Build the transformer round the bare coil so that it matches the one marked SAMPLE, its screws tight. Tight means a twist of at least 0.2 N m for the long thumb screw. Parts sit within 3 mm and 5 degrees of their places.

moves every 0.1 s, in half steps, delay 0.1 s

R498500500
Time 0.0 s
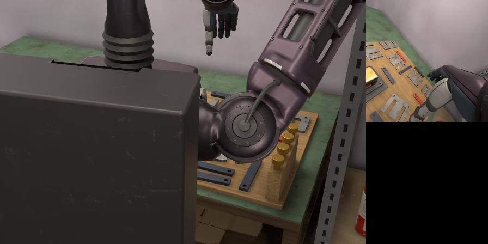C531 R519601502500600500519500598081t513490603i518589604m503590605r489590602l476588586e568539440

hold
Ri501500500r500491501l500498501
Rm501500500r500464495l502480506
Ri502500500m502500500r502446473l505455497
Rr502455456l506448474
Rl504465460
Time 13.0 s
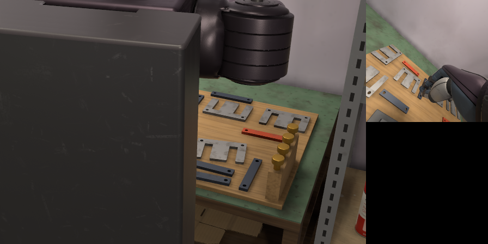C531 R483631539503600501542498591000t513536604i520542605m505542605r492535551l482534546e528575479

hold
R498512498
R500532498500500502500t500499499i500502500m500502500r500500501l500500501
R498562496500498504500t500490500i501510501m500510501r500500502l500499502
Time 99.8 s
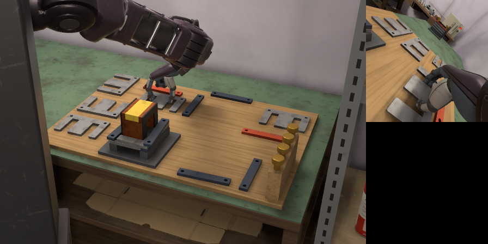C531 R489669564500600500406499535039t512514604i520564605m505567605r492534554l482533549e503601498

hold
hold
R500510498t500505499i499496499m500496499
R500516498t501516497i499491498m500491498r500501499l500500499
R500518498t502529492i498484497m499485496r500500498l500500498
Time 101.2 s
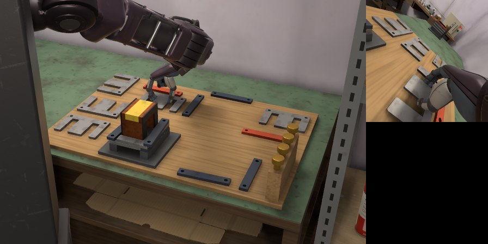C531 R489669564500600500406500535034t512516604i520562605m505562605r492534549l482534544e504601498

R492478494500494500500
R485470481500484500500i498479494r500501499l500501500
R476462467500470500500e527480488
R465462452500456500500
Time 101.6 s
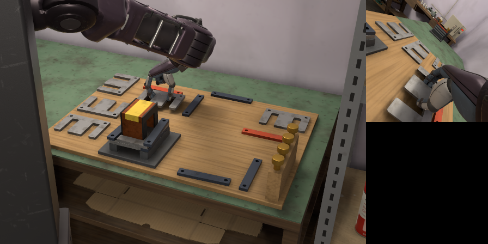C531 R487665562500600500404500527034t512516604i520562605m504562605r491535548l482535543e508599496

R457464441500446500500
R452464435500440500500e522474493
R450458435500436502500e520464503
R450456435500436502500e518456509
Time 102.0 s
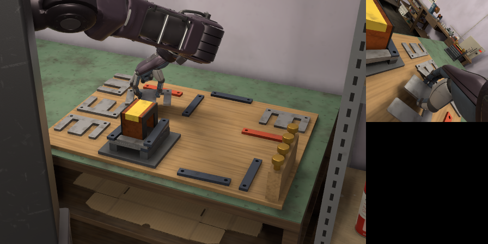C531 R478657550501600500401501488034t512516604i519562605m504562605r491536547l482535543e513593494

R450454433500438502500e513454513
R454452435498440500500e509454515
R456450437498442500500e503458518
R457454443498446502500e497462522
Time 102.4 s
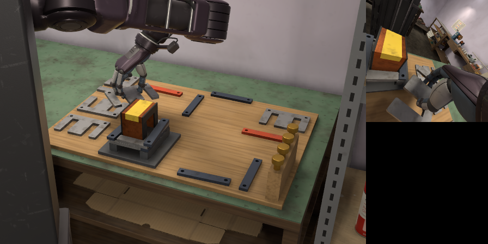C531 R468649537501600501416501446034t512516604i519562605m504562605r491536547l482535543e515584497

R459462448500450502500e493468522
R461488450500452500500e487478523
R465516454498456500500e478490527
R474538458498462500500e477500525
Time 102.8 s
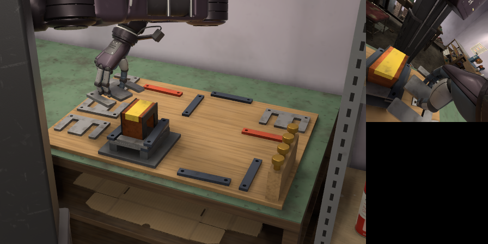C531 R461644527500600501438501422034t512516604i519562605m504562605r491536547l482535543e514579500

R482550461500468500500e477500523
R494544466500474500500e483498517
R502528472500482500500e491494510
R507514480500490500500e500494502
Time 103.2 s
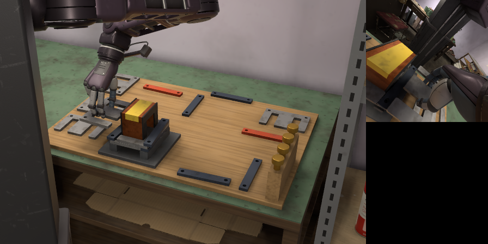C531 R458654518500600500460500408034t512516604i519562605m504562605r491536547l482535543e509579505

R509506490e502494500
R506500494e504494498
R502498498e502494500
hold
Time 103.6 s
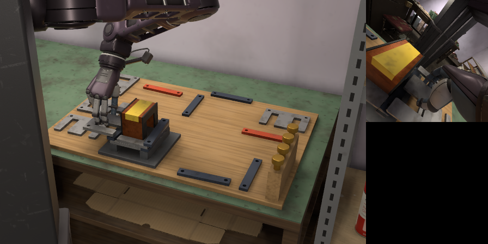C531 R459656516500600500463500407034t512516604i519562605m504562605r491536547l482535543e509578505

hold
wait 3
R500498498
R506500496500502500500
R516500493
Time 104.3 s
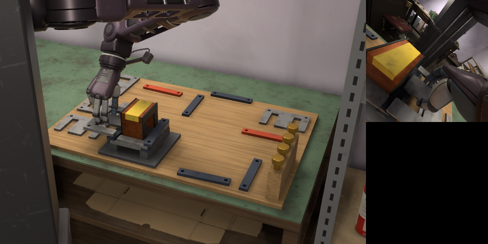C531 R460656517500600500463500407034t512516604i519562605m504562605r491536547l482535543e509578505

R527498488
R529496484
R527496486
R519496489t503538485m501482493r500501499
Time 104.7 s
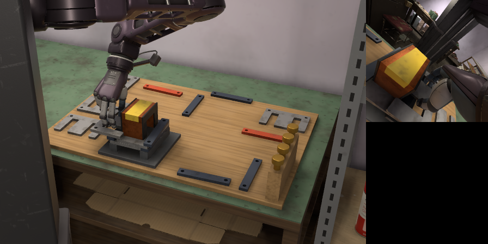C531 R465657514500600500462500407034t512516604i519562605m504562605r491536547l482535543e513577501

R510496493
R504500496
R500502498
hold
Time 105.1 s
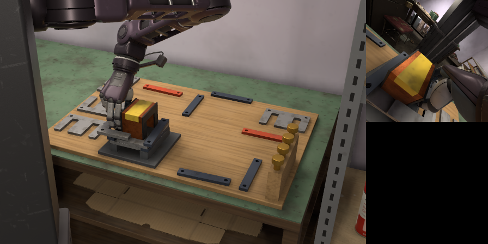C531 R468657513500600500462500407034t511516604i520562605m507562605r492536547l482535543e514577500

R498498500
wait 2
R498500500t502520495i499489498m499491497
Rt500501500i500499500m500499500
Rt500498500i500502500m500502500
Rt500496500i500504500m500504500
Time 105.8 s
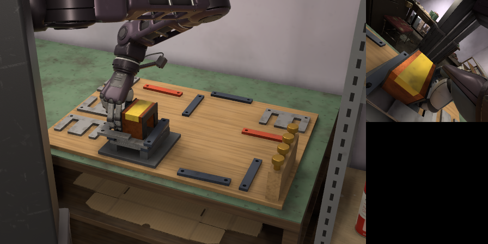C531 R468657513500600500462500408036t511514604i520563606m507564605r492536547l482535543e514577500

Rt500491499i500508500m500508500r500500501l500500501
Rt501493500i499509500m499508500r500497503l500500503
Rt502497500i499508499r500499504l500499503
Rt502501500i499505499m498504500r500498506l501498505
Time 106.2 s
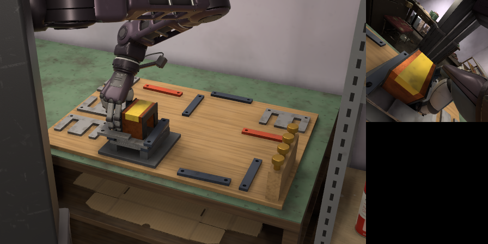C531 R468657514500600500462500407049t511508604i520569606m507570605r492536548l482535544e514577500

Rt501503500i500498500m498499500r500499506l501498505
R498498498t501509500i500495501m499496500r500499504l501499503
R498490498t501517498i500491500m500492499r500501499l500500499
R498478500t501521497i500489499m500489498r500500497l500500498
